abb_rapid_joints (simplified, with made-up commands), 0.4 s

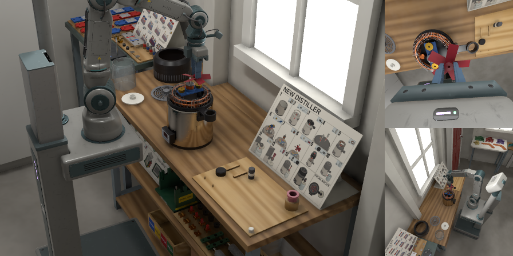R joints 17 0 8 117 -1 63 -7, 422 -58 327, 0 -1 -100, -3 -100 1, 23. Torso joints 525. Base. Camera -460 -1819 1363, 37 75 -55, 90 -44 0
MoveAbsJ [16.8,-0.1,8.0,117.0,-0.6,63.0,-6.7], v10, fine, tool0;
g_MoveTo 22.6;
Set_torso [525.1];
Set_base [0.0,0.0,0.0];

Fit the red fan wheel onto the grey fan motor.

MoveAbsJ [12.3,-0.3,12.2,117.8,-0.5,62.5,-2.6], v150, fine, tool0;
g_MoveTo 9.8;
Set_base [0.0,0.1,0.0];
